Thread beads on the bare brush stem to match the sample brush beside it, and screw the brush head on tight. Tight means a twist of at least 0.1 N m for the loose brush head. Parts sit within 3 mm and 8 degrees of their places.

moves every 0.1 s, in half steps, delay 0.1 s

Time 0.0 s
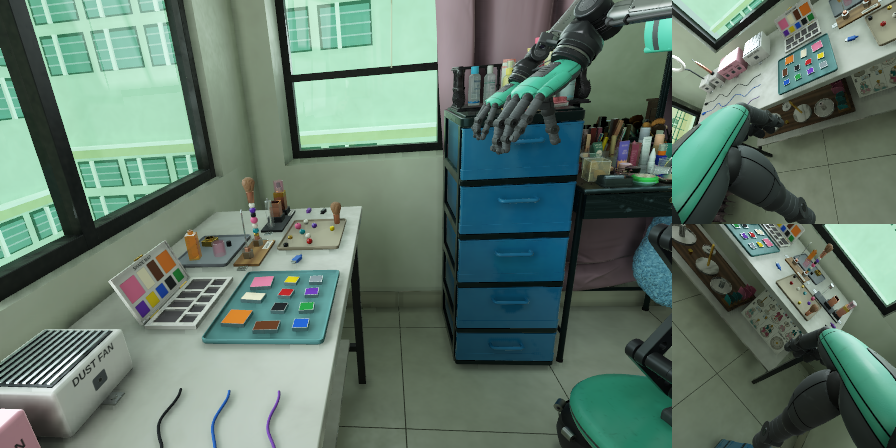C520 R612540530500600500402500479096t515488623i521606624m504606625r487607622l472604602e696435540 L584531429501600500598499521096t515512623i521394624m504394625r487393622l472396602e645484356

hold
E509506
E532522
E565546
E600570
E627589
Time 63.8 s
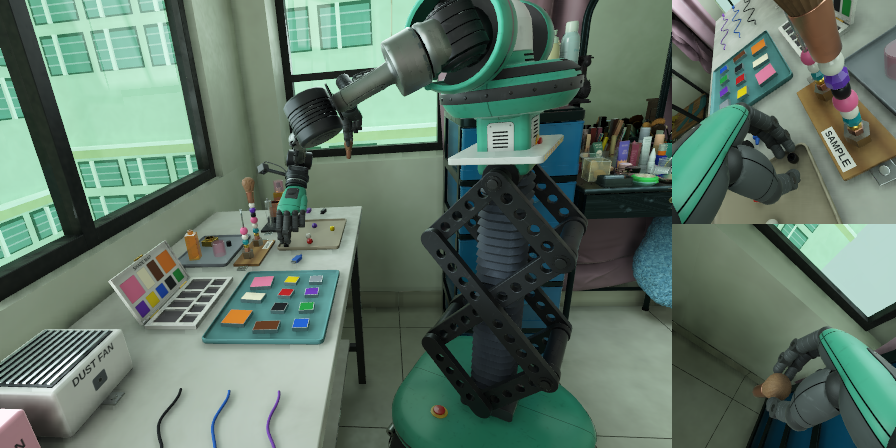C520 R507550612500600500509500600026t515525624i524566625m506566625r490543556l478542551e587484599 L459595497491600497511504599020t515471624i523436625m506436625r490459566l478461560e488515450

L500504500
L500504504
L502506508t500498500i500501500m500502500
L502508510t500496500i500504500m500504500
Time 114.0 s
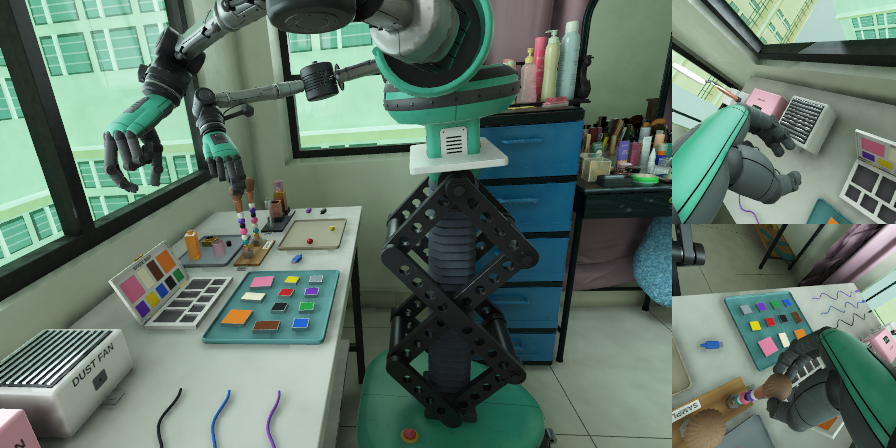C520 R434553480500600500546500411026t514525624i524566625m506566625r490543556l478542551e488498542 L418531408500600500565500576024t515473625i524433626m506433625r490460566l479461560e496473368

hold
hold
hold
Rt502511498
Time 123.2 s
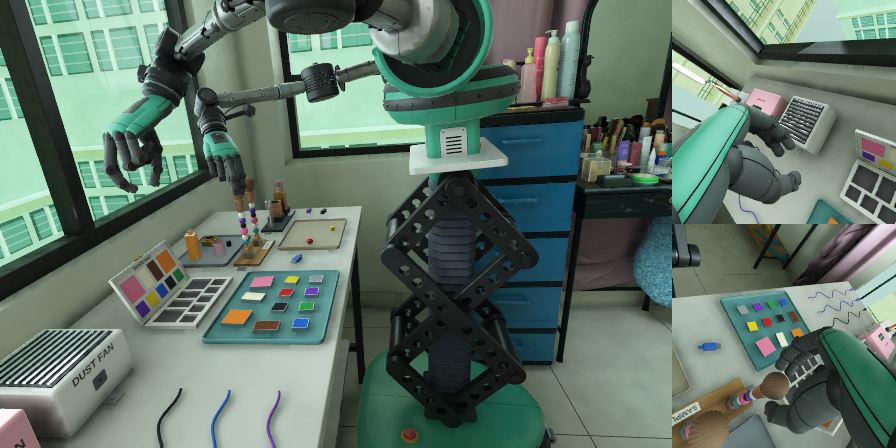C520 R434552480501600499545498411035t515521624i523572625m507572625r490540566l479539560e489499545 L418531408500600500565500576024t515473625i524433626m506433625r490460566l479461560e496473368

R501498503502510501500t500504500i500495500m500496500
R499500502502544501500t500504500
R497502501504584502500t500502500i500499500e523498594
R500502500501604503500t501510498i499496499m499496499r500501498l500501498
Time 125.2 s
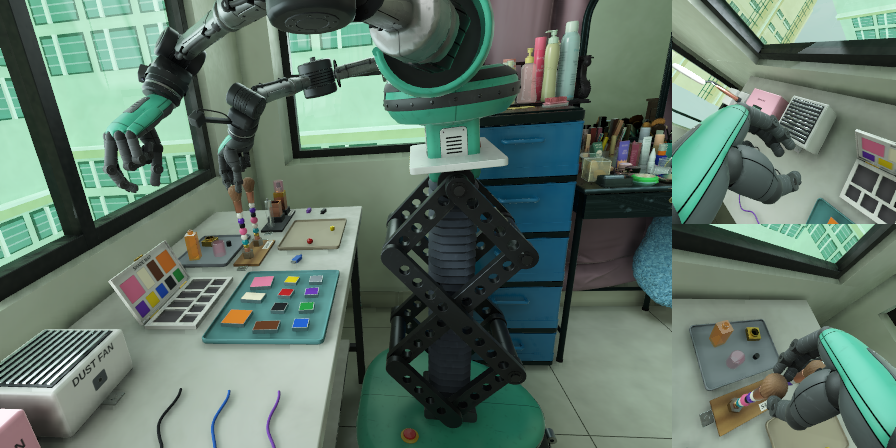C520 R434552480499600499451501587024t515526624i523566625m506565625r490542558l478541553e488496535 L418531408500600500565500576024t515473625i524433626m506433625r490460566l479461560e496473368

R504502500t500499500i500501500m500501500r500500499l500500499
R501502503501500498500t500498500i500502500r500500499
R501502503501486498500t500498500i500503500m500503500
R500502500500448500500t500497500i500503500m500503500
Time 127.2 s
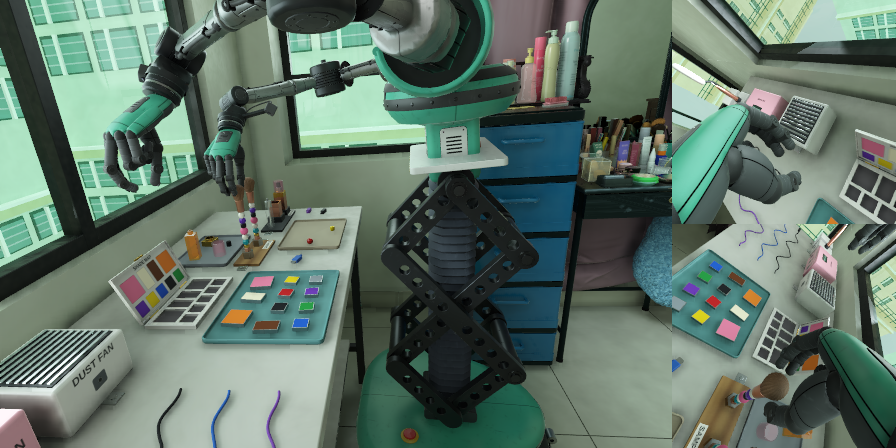C520 R434552481500600500489500401041t515519624i524575625m506575625r490540566l478539559e494496563 L418531408500600500565500576024t515473625i524433626m506433625r490460566l479461560e496473368

R498496499499394497500t500503500i500498500m500498500
R501498498498432499500t500505500i500496500m500496500
R501498498500480500500i500496500
Rt500504500i500496500m500496500
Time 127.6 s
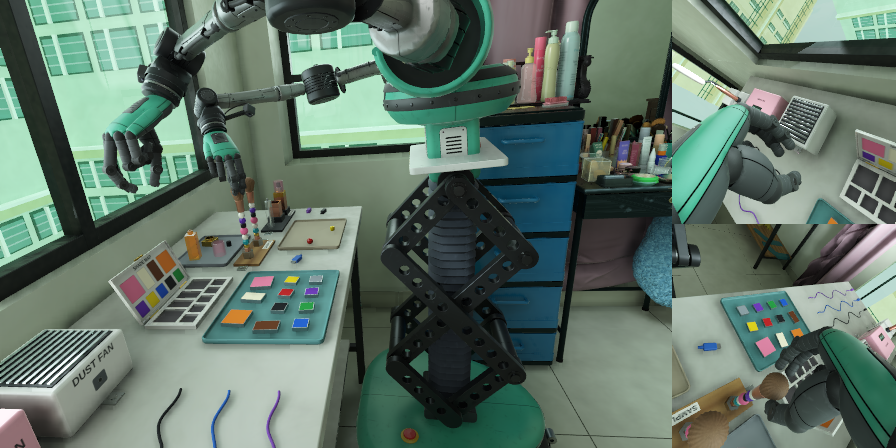C520 R434552480500600498545498411035t515522624i524572625m506572625r490540566l478539560e489500544 L418531408500600500565500576024t515473625i524433626m506433625r490460566l479461560e496473368

R500498504t500504500i500496500m500496500
Ri500496500m500496500
Rt500504499i500498500m500499500
Rt501512497i499495499m500496499r500500497l501501498
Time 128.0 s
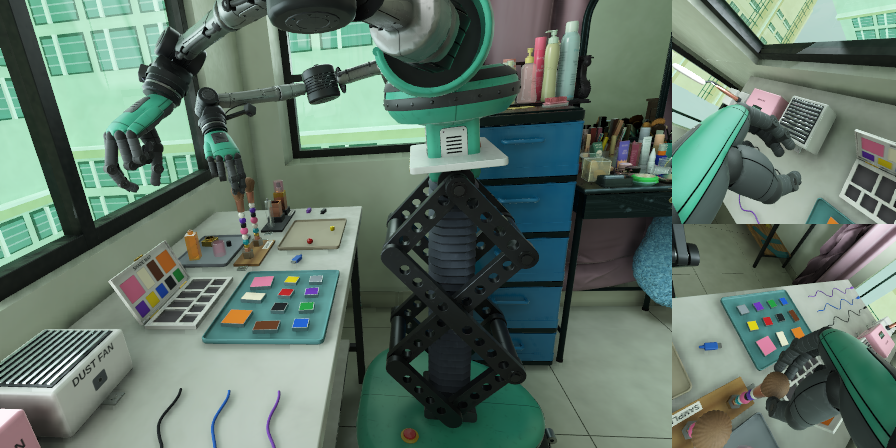C520 R434552481500600499543499410028t515525625i524569625m506568625r490540566l478539560e489500545 L418531408500600500565500576024t515473625i524433626m506433625r490460566l479461560e496473368

Rt501516496i499493498m500495498
Ri499492498r500500497l501501497
R500500500502524501500t501515496i499490498m500493498r500500497
R499502497501568503500r500500497l500500498e519502580
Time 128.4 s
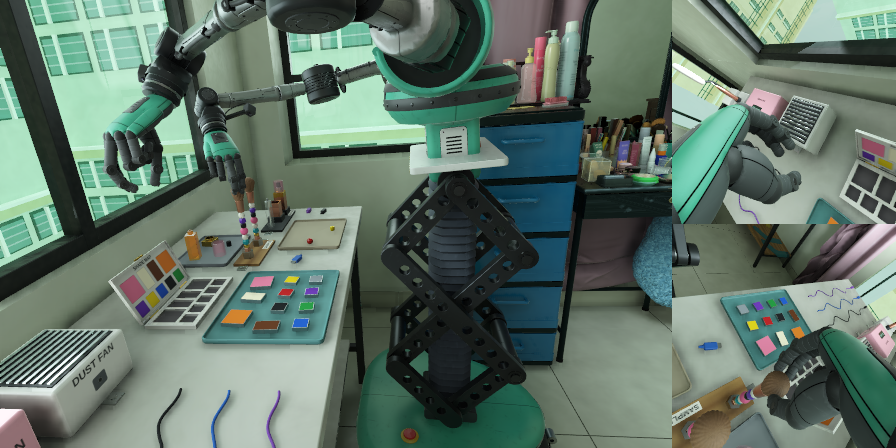C520 R434552480500600499542499409025t515528624i524569625m506567625r490540563l479540557e489500544 L418531408500600500565500576024t515473625i524433626m506433625r490460566l479461560e496473368

R500502500501598503500r500500497l500500498
R502500501499604502500r500500497l500500498
R502502501499598502500
R501500498498592504500t502513497i499492498m499494498r500501497l500501498e515462549
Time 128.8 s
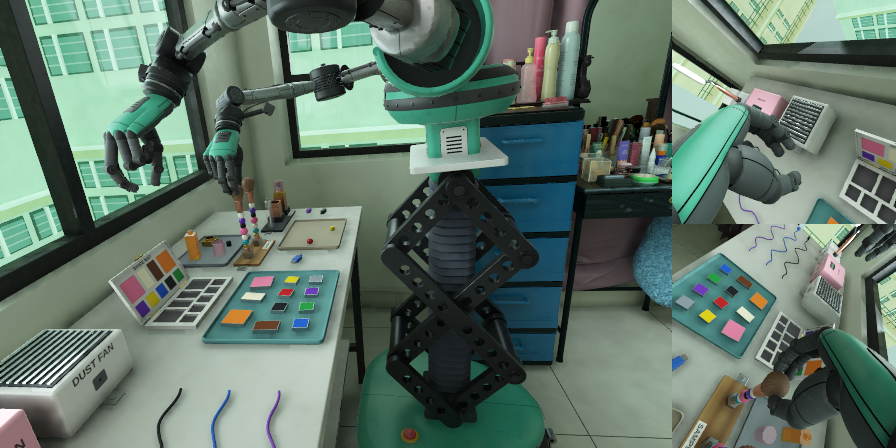C520 R434552480500600500479500402024t514528624i524568626m507566625r490540560l479540554e493499561 L418531408500600500565500576024t515473625i524433626m506433625r490460566l479461560e496473368

R501500498499590502500t502512497i499493498m499495498l500501498e509468530
R501500498499588502500t502510498m500496499l500501498
R499500497499592502500t503509498i499494498m500497499r500501499l500501498
R499498497499594502500
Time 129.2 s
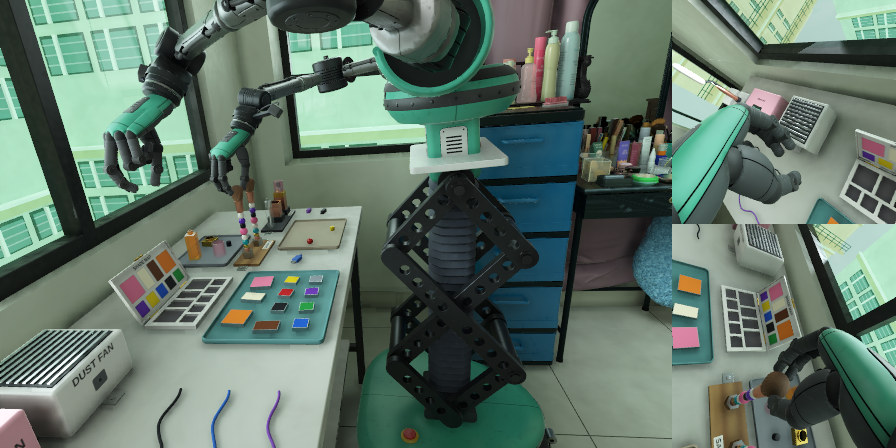C520 R434552480500600500426500433025t515527624i524568625m506566625r490541557l478541552e496493568 L418531408500600500565500576024t515473625i524433626m506433625r490460566l479461560e496472368

R499496497499604502500r500501499
R499496497501612503500t502510498i499494499r499501499e473504436
R499496497501618503500
R499494497501618503500t502512497i499493499m500496499r499502499
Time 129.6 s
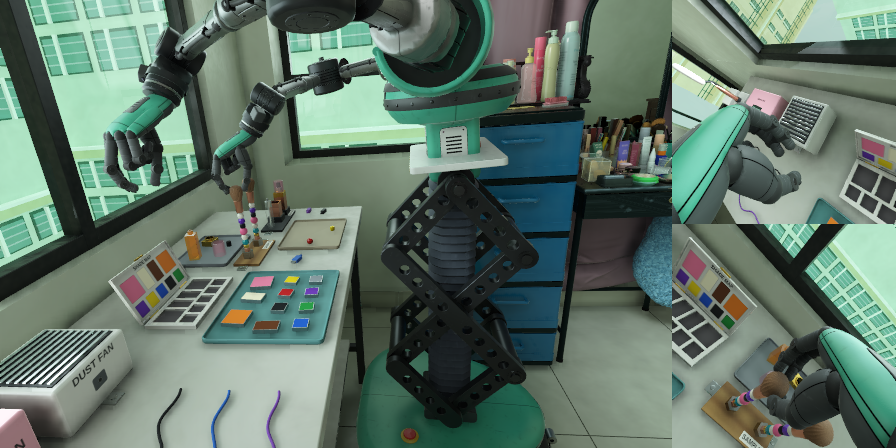C520 R434553480500600499400500499025t515527624i524568625m506566625r490542556l478542551e493494561 L418531408500600500565500576024t515473625i524433626m506433625r490460566l479461560e496472368

R500494496500620500500e478518391
R502494496500620500500t502509498m500497499r500501500
R504496497502620501500t501507499i499495499e495514382
R505498498503614499500t501505499i499496499m500499500e500494385
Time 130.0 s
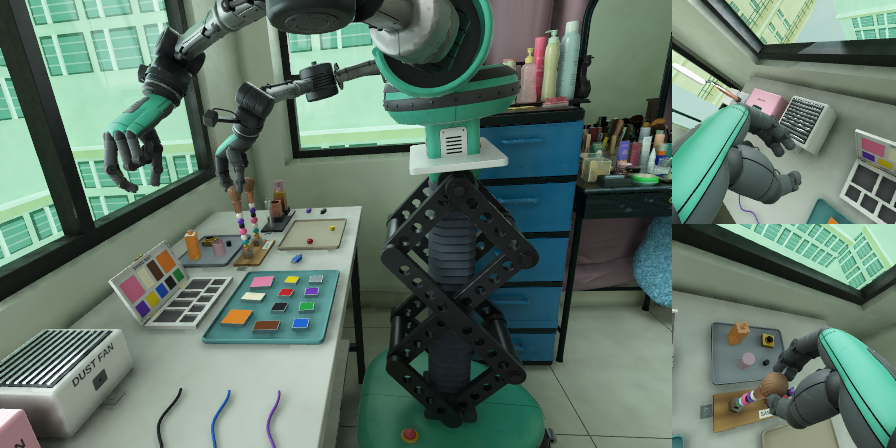C520 R434552480499600498432501573023t515528624i524567626m506566625r490543556l478542551e488498541 L418531408500600500565500576024t515473625i524433626m506433625r490460566l479461560e496473368

R504498500503578499500t501502500i500499500
Rt500500499i500501500m500501500e500486466
R502500501501502498500t500499500m500501500
R502498501501490498500t500498500i500502500m500502500
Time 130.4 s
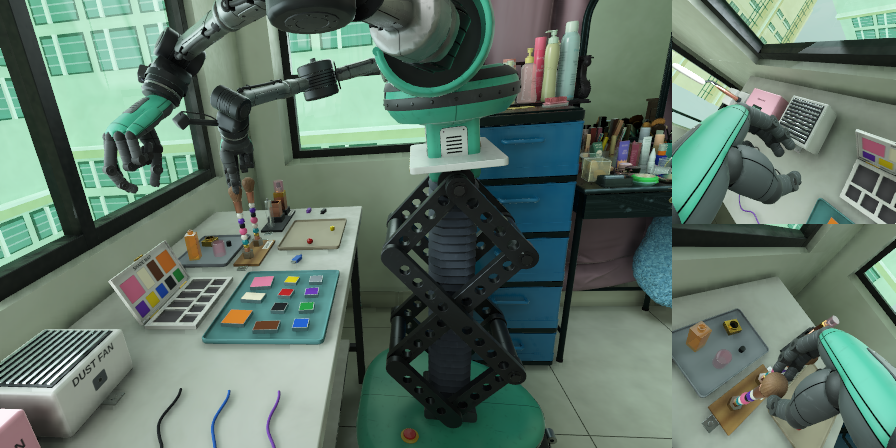C520 R434552479499600500470500595026t515527624i524568626m506566625r490543556l478542551e488497525 L418531408500600500565500576024t515473625i524433626m506433625r490460566l479461560e496472368

R500498500498458499500t500498500i500503500m500503500
R497500501498418499500t500495500i500505500m500505500
R499502502501390498500t500493500i500506500m500506500r500498504l500499501
R501502503501384498500i500504500m500505500r500499503l501498505e505472607
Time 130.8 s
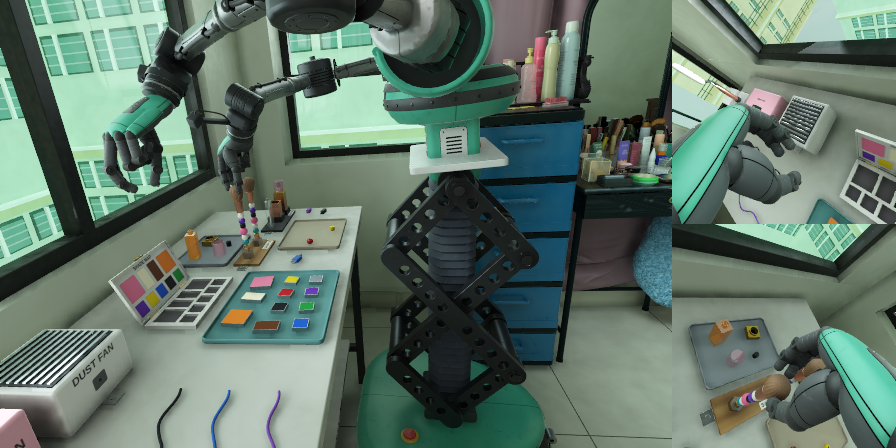C520 R434553479500600499436500577033t515523624i524572626m506571625r490543556l478542551e487495533 L418531408500600500565500576024t515473625i524433626m506433625r490460566l479461560e496473368

R501500503501382498500r500498507l500499504
R501500503501382498500r500500504l500500504
R501500503499382497500r500500504l501499504e527486594
R499502502499384497500r500500502
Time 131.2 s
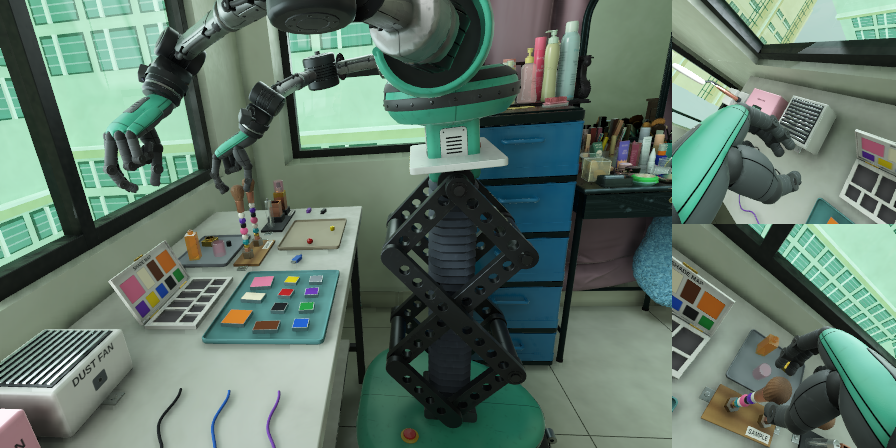C520 R434553480500600501400500504041t515519624i524575626m506575625r490541563l478540556e490491554 L418531408500600500565500576024t515473625i524433626m506433625r490460566l479461560e496473368

R499502502498394499500r500500502l501499503e524486558
R499504502499406497500e515482535
R498500504499414497500r500499501
R497500501499418497500r500499501
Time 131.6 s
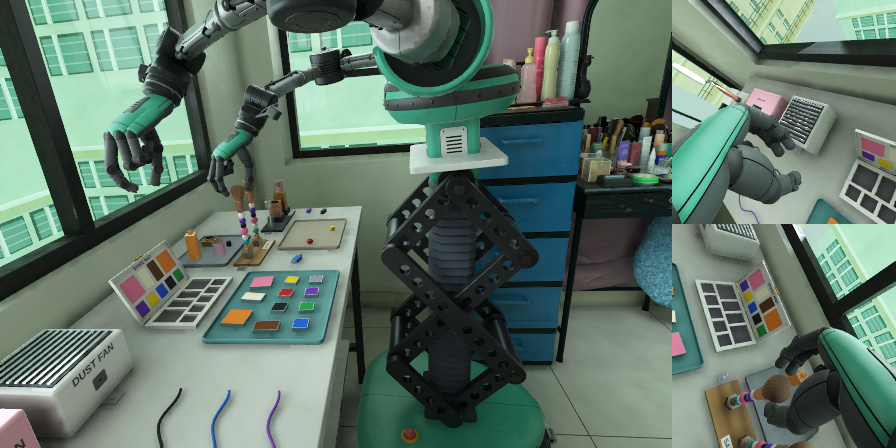C520 R435553480500600501422501437041t515519624i524575626m506575625r490541565l479539559e494487566 L418531408500600500565500576024t515473625i524433626m506433625r490460566l479461560e496472368

R497498501497420496500
R498500499497418496500
R498498499498410499500e491568461
R498500499498400499500
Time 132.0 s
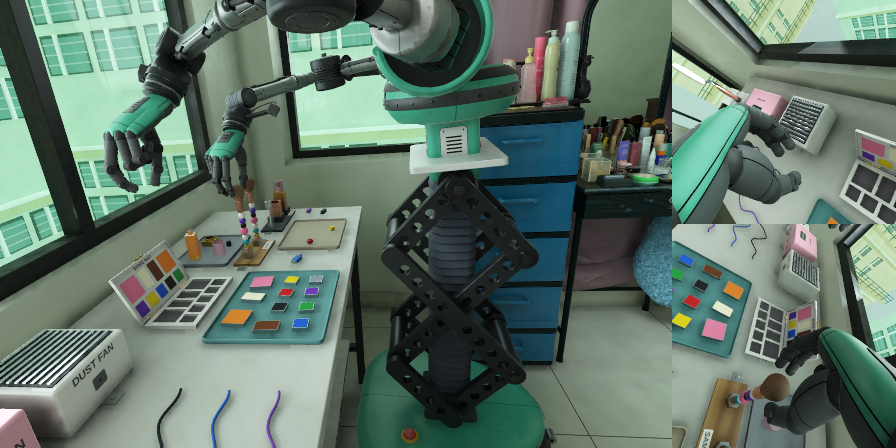C520 R434552480501600500469500405041t515519624i524575626m506575625r490540566l479539559e494492565 L418531408500600500565500576024t515473625i524433626m506433625r490460566l479461560e496472368

R500502500499392497500
R500498500498388499500t500502500i500497499m500499500
R501498498498422499500t500505500i500494499m500496500
Ri500494500
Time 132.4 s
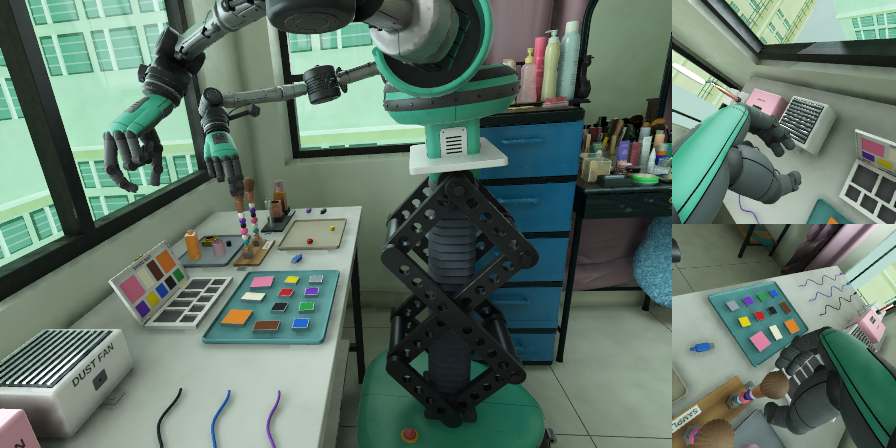C520 R433553480500600499540499409039t515519624i524574625m506574625r490540566l479539559e490500548 L418531408500600500565500576024t515473625i524433626m506433625r490460566l479461560e496473368

R501498503502498501500t500505500m500496500
R500500504502510501500t500504500i500496500m500496500
R499500502502544501500t500504500m500496500
R500502500504584502500t501506498i499496499m500498499e522500595
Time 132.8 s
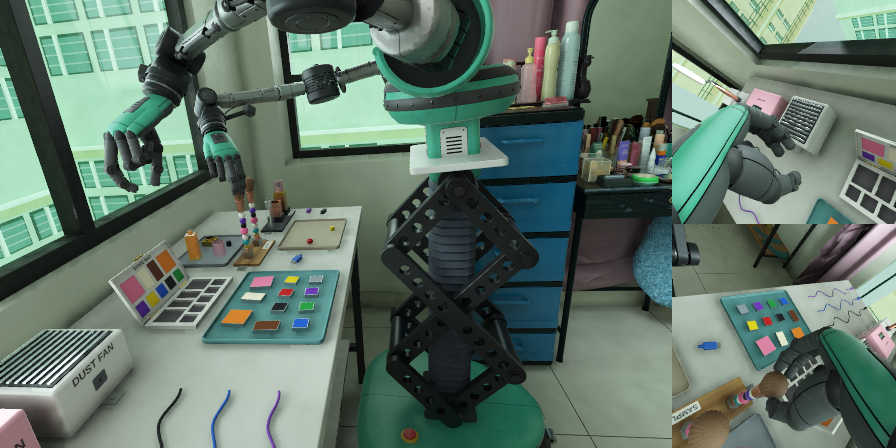C520 R433552480500600499541499409029t515525624i524568625m506569625r490540566l479539559e489500544 L418531408500600500565500576024t515473625i524433626m506433625r490460566l479461560e496473368

R502500501501602503500t502514496i499492498m500495498r500500497l500500498
R502500501498602504500t503521493i498489497m500492497l501500497
R503500499498596504500t503520494i498488497r500500497e521468563
R501498498499590502500t503520494i498486496m500494498r500500497l501501497
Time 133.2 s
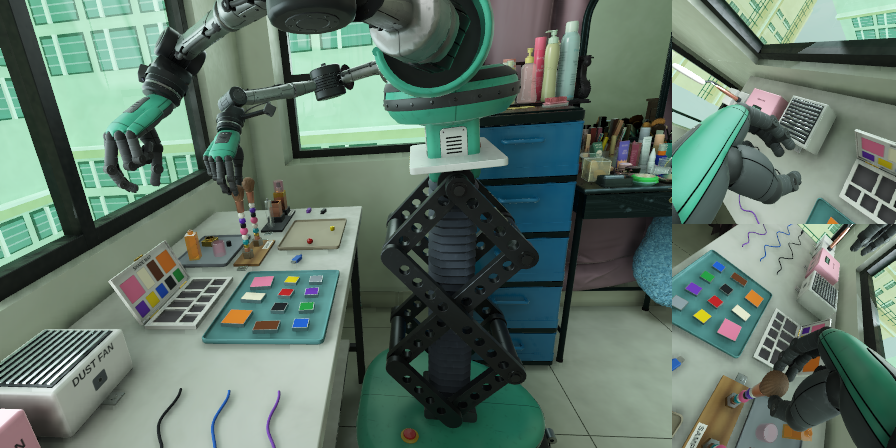C520 R434553480500600500474500403024t514528623i524568625m506564624r490540563l479539557e494499562 L418531408500600500565500576024t515473625i524433626m506433625r490460566l479461560e496473368

R501498498499588502500e508470524
R501498498499590502500r500500497l500500498
R501498498499594502500t504519495i498487497r500501497l500500498
R499496497499596502500t504517495i498488497m500496498l500500498
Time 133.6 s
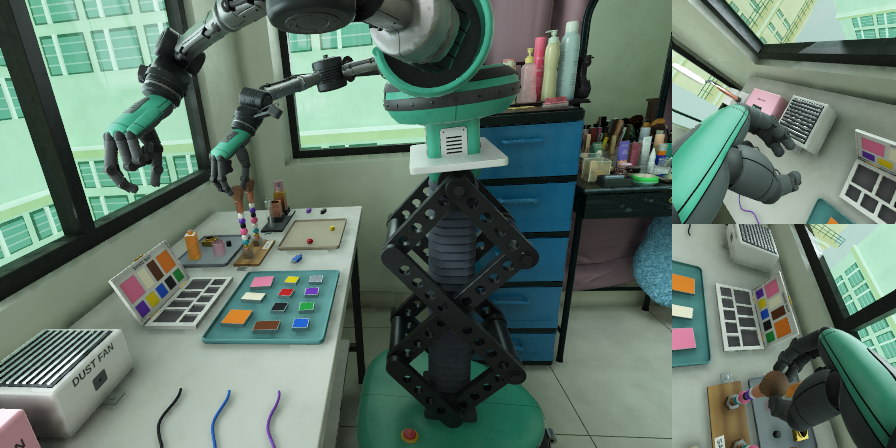C520 R434553480500600500423500436023t514528623i524568625m506564624r490540560l479540555e496493568 L418531408500600500565500576024t515473625i524433626m506433625r490460566l479461560e496473368

R500494496499606502500t504516496i498489497m500496499r500501497l500501498
R500494496499614502500t503514496i498490497m500497499l500501498e472508429
R500494496501618503500t503512498i498491498m500498500r500501498
R499494497501620503500t503510498i499492498m500499500l500501499
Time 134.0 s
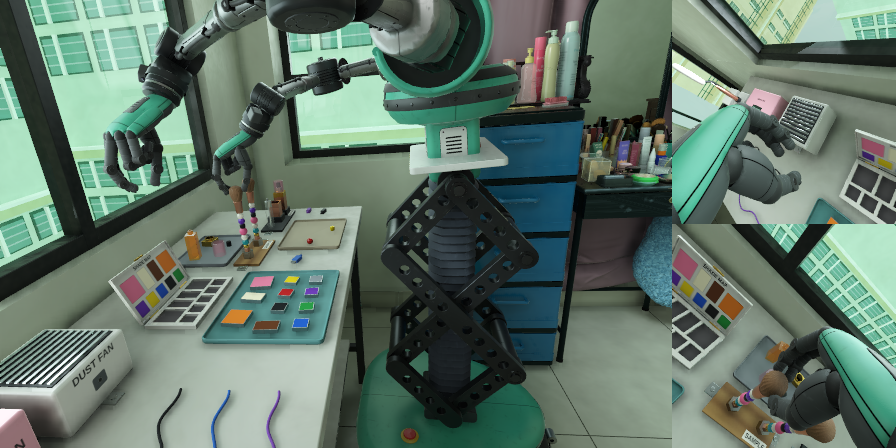C520 R434553480501600499400501505023t514528624i524568625m506564624r490541557l478541552e492494560 L418531408500600500565500576024t515473625i524433626m506433625r490460566l479461560e496473368

R501494498502620501500t503509498r499501499l500501499e481518390
R503494499502620501500t503507498i499493498m500500499r499501499
R503496499503618499500t502505499i499494499e496510383
R505498498501606498500t501502499i499497499m500501500e501498394
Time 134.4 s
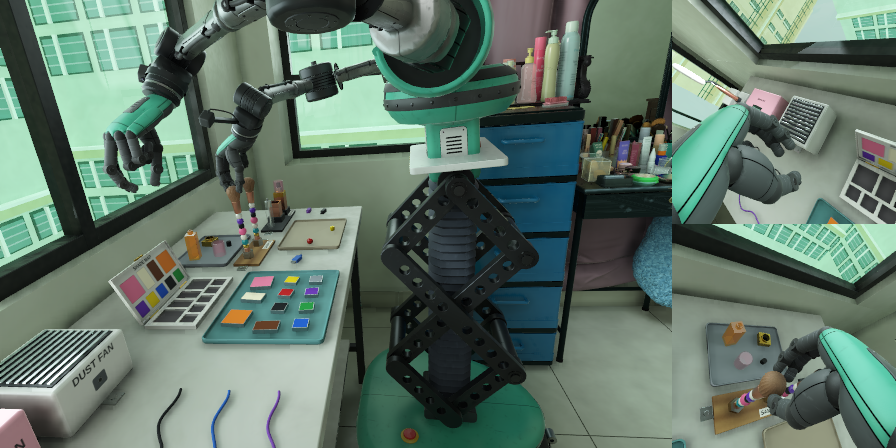C520 R434553480499600499436500577023t515528624i524568625m506564624r490542556l478542551e488498539 L418531408500600500565500576024t515473625i524433626m506433625r490460566l479461560e496473368

R505498498501562498500t500501500i500499500m500500501
R504498500503516499500t500499500i500501500m500501501
Rt500499500i500502500m500501500
Rt500498500i500503500m500502500
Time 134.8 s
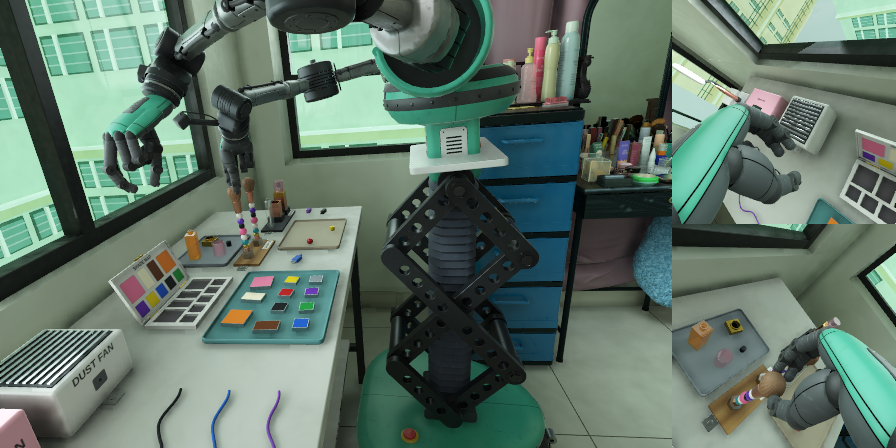C520 R434552479500600500467500594025t515527624i524569626m506565624r490543556l478542551e488498526 L418531408500600500565500576024t515473625i524433626m506433625r490460566l479461560e496473368

R500500500t500497500i500503500m500503500
Rt500493500i500506500m500507501r500499502l500499501
Ri500504500m500507501r501498506l500499503
Rm500506501r500500505l501497504
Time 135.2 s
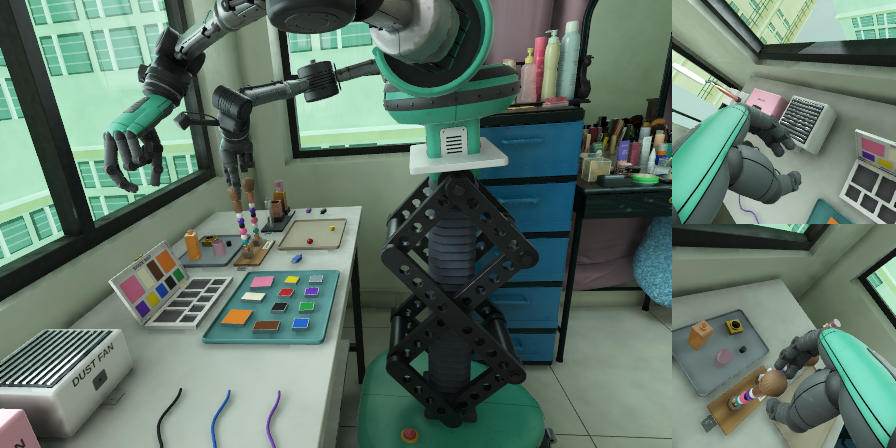C520 R434552479500600500467500594035t515522624i524574626m506570625r490542557l478541551e488498526 L418531408500600500565500576024t515473625i524433626m506433625r490460566l479461560e496473368

Rr500499503l501498505
R500500500498472499500r500500502l501500504
R499500502498428499500r500500502l500500503e494484571
R498500504500394500500r500500502l500500503
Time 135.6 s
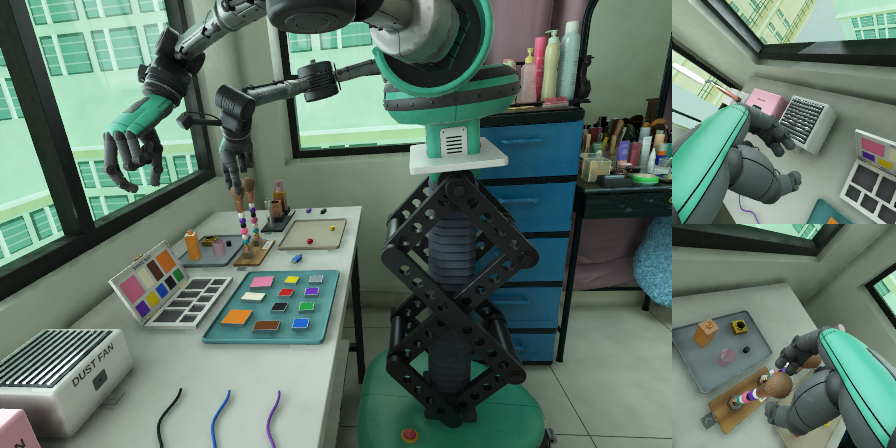C520 R434553479500600500455501589040t515519624i524575626m506574625r490541562l479539557e488498527 L418531408500600500565500576024t515473625i524433626m506433625r490460566l479461560e496473368

R500500504500384500500r500500502
R501502503501382498500r500500502e511476608
R499500502501382498500r500500502l501500501
R500500500499384497500
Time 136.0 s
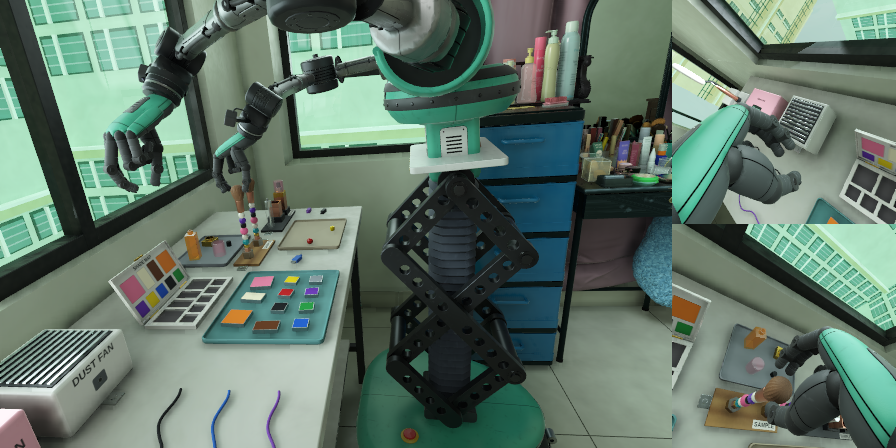C520 R434553480500600500404500529040t515519624i524575626m506575625r490541564l478539559e489493548 L418531408500600500565500576024t515473625i524433626m506433625r490460566l479461560e496472368

R499502502499384497500r500499501e529486583
R499502502498390499500r500499501
R498500504498400499500e517480541
R499502502499410497500
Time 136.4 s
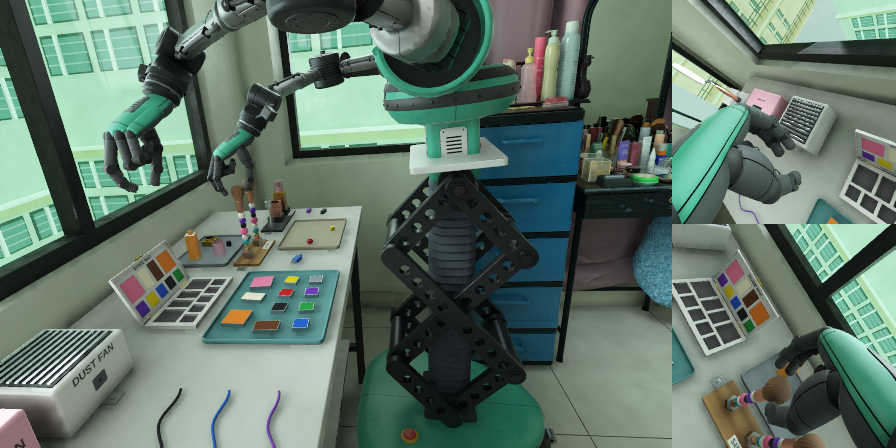C520 R435553480500600500412500452040t515519624i524575626m506575625r490540566l479539560e494490564 L418531408500600500565500576024t515473625i524433626m506433625r490460566l479461560e496473368

R497500501499416497500
R497500501499418497500
R497498501498418499500
R500498500498412499500e492556464
